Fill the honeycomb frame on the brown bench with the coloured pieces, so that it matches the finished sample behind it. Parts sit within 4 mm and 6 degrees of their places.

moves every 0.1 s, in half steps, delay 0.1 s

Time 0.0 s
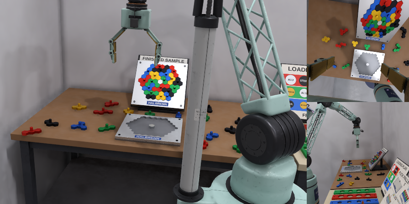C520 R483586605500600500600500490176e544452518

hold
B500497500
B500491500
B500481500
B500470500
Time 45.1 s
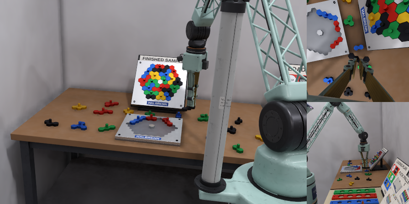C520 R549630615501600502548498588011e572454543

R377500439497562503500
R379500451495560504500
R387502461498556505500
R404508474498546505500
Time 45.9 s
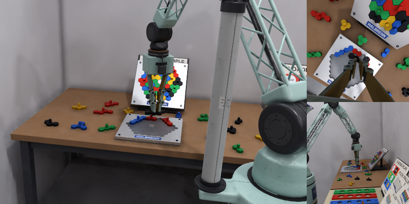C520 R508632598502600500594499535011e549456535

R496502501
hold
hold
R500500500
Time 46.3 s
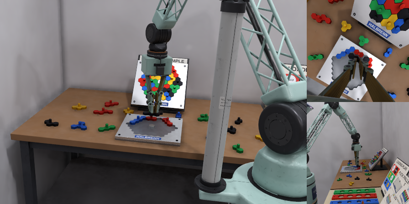C520 R507633598500600500595501532011e548457536

R500504500
R500506500502498499500
R500510500
R500510500
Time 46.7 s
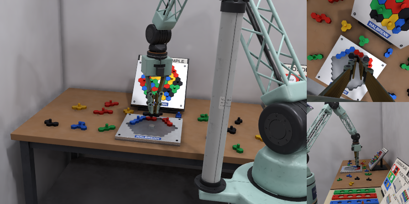C520 R507634598500600500594500533011e548457536

R500512500
R499512498
R499512498
R500512500
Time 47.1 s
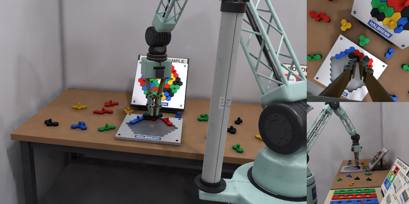C520 R507637597500600500594500533011e547458537

R500510500
R500510500
R500512500
R500512500
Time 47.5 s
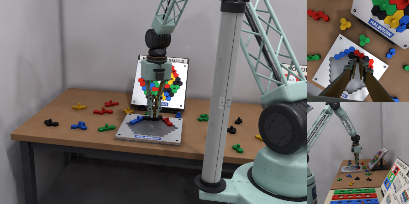C520 R507639597500600500594500533011e546459539

R499512503
R499510503500502500500
R499508503
R501504502
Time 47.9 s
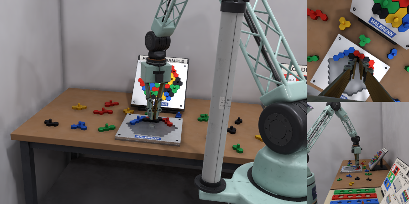C520 R507642598500600500595500532011e545461540

hold
hold
R500502500500500500510
R500502500500500500508
hold
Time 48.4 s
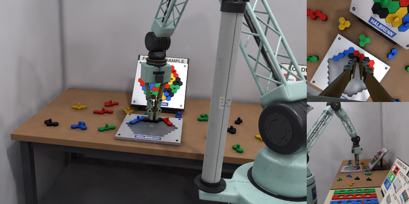C520 R507642598500600500595500532012e545461541

hold
hold
hold
R500478500
R498458501
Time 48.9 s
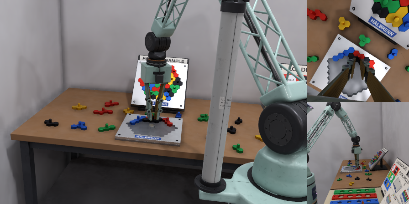C520 R507642598500600500595500532019e545462541

R493448505
R483460512500500500507
R466474525
R447484537
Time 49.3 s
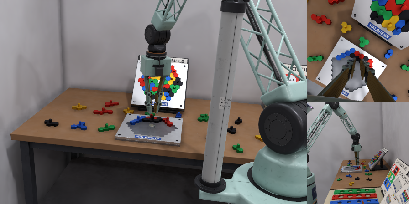C520 R505634599500600501595500532019e547458536

R428496555
R414500568
R405502580
R401504586
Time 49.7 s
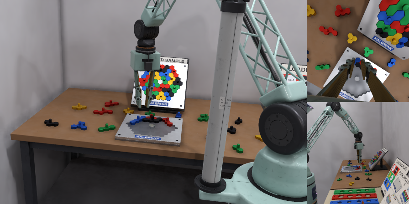C520 R492631609500600500595500532026e540464541

R401504592
R404504595
R408502600
R410502599
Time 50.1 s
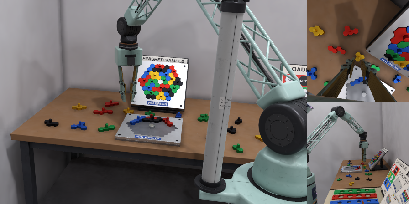C520 R472631627501600499595499532026e529479551

R415504597
R426506592
R440506578
R454508563
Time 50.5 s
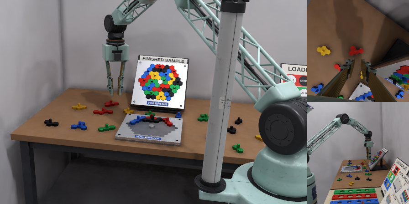C520 R455631647502600498595499532026e519499563

R470512540
R483514525
R493510511
hold
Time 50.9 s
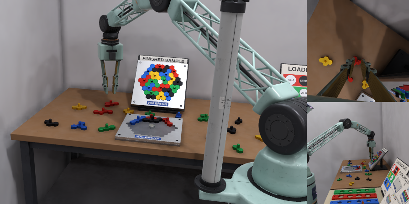C520 R448633656501600499595500532026e515510568

hold
hold
R501512496
R503524490
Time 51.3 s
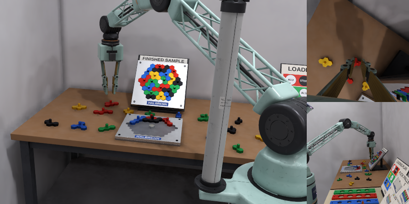C520 R448634656500600500595500532026e516510568

R504532486
R504528486
R503526490
R502526495
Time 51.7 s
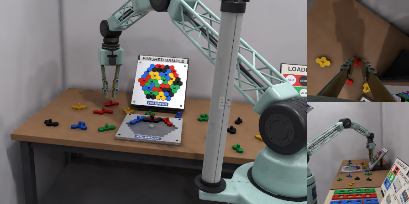C520 R448639654500600500595500532026e515509567

R502524499
R502516499
R500508500
hold
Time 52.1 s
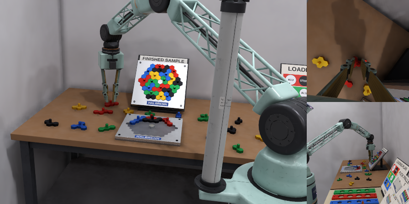C520 R449644653500600500595500532026e515511568

R500502500500500500474
hold
R500500500
hold
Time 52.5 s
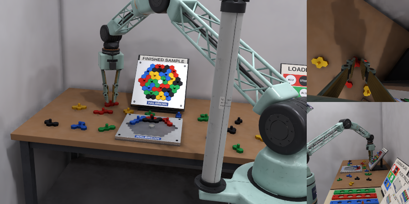C520 R449644653500600500595500532016e515511568

hold
hold
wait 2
R500482500
R500462500
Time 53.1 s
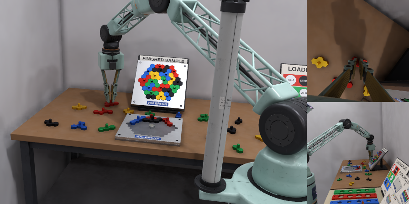C520 R449644653500600500595500532011e515511568

R504446492500498500500
R509448484
R517454464497496499500
R526464448497494499500
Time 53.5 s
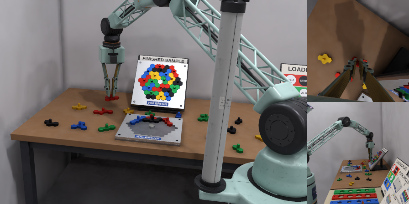C520 R450634651499600501594500533011e517505565

R538478427499492498500
R545488412499490498500
R552494399497490499500
R554496394495488498500
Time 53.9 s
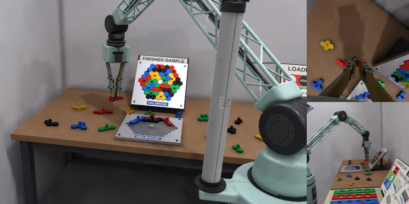C520 R458630636499600502592500539011e522489556

R557498391494488496500
R555500392494488496500
R555498392495488498500
R555498392495488498500
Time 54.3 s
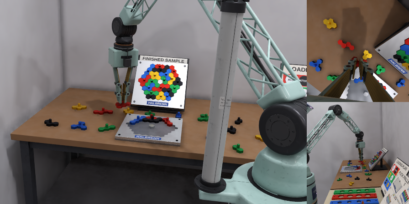C520 R469630614499600502589500546011e528473543

R553498397495490498500
R548500407494490496500
R539508423494492496500
R530514441494492496500
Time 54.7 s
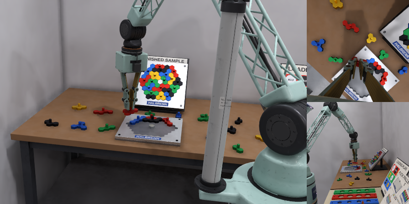C520 R480630593499600502585500553011e534461532

R519516464
R512512479
R506508492497500499500
hold
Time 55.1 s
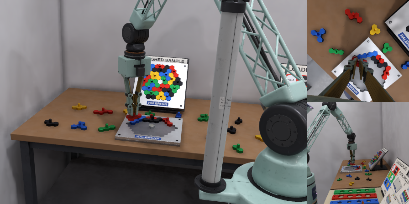C520 R484633586500600500583500555011e535459529

hold
hold
hold
R500504500
R500508500
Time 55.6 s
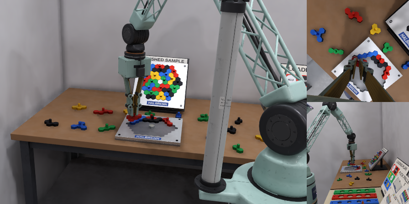C520 R484633586500600500583500555011e535459529

R500510500
R500510500
R500512500
R500512500
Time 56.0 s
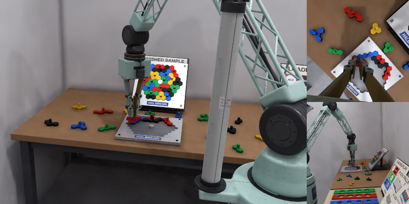C520 R484635586500600500583500555011e534460530

R500512500
R500510500
R500512500
R500510500
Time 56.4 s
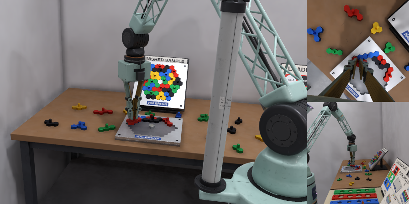C520 R484638586500600500583500555011e533461531

R500510500
R498510501
R498510501
R496510499
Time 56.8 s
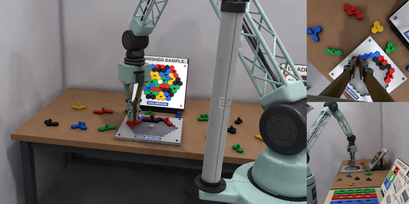C520 R484640586500600500583500555011e532462532

R497508499
hold
R500502500
R500500500501500502500
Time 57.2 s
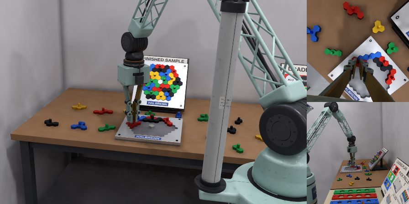C520 R483642586500600500583500555011e531464533

hold
hold
R500500500499500498510
R500500500500500500508
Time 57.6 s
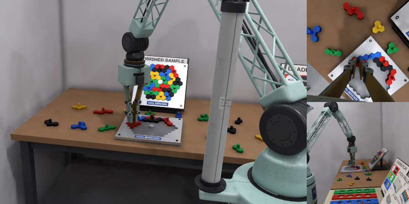C520 R483642586500600500583500556011e531463533

hold
hold
hold
hold
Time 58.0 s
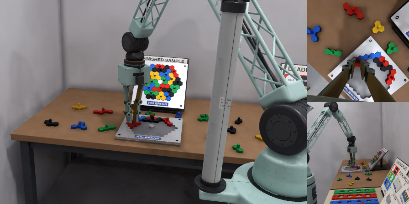C520 R483642586500600500583500556019e531463533

R500498500
R500480500
R498460501
R493450505
R485458512499502498507
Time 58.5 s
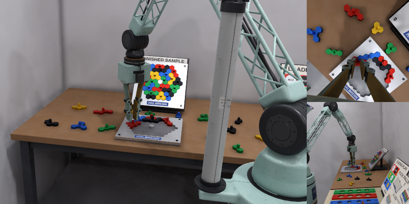C520 R483638586500600500583500556019e533461531

R468474524
R451488534500504500500
R432498549500506500500
R419500558500506500500
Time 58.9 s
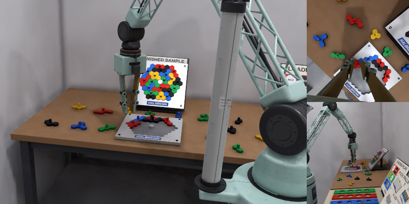C520 R477632590500600500584500554026e532461530

R405502567500506500500
R399502569501508502500
R398502572503508503500
R399502574503508503500
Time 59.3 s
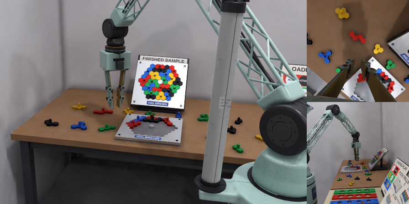C520 R459631603501600499587499550026e522473538

R399502574503508503500
R397504574503508503500
R396504572504508505500
R398504572504508505500
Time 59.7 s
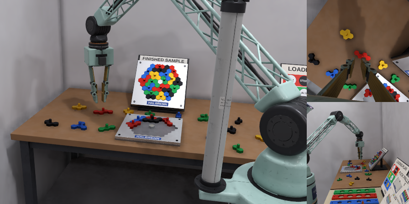C520 R439631618502600498590499545026e510490546

R404504570504508505500
R411506565504506505500
R426508554504504505500
R441510542504504505500
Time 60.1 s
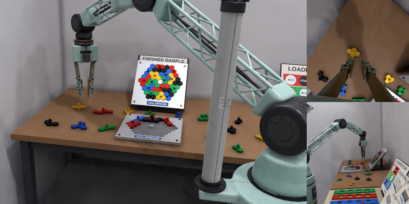C520 R419631632502600498592499540026e499512554

R461512528
R478514516503502503500
R490510508
hold
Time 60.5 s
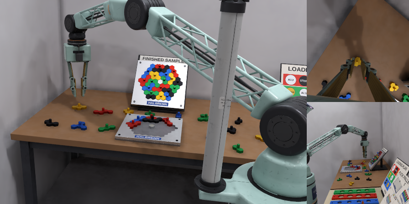C520 R411633638501600499593500538026e493526558

hold
hold
R502512495
R505524490
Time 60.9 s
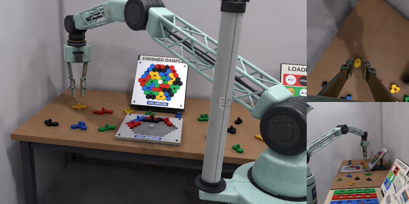C520 R410634638500600500593500538026e493526558

R505530485
R505528485
R503528490
R501528496
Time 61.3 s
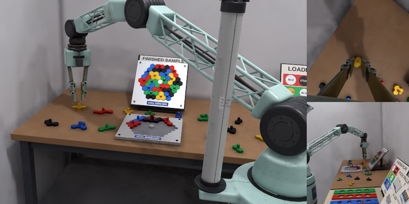C520 R411639636500600500593500538026e494524557

R500524500
R500516500
hold
hold
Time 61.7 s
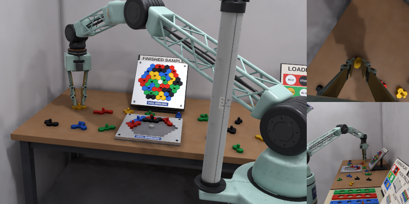C520 R411644635500600500593500538026e493525558

hold
R500500500500500500474
hold
hold
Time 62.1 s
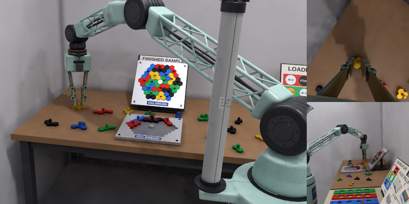C520 R411644635500600500593500538026e493525558

hold
hold
hold
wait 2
R500480500
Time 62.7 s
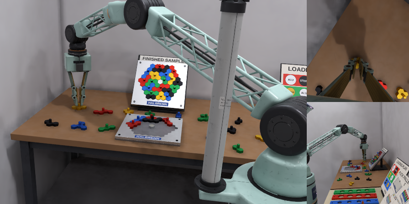C520 R411644635500600500593500538011e493525558

R502462499
R509446495500502500500
R518448492500504500500
R538454482500510500500
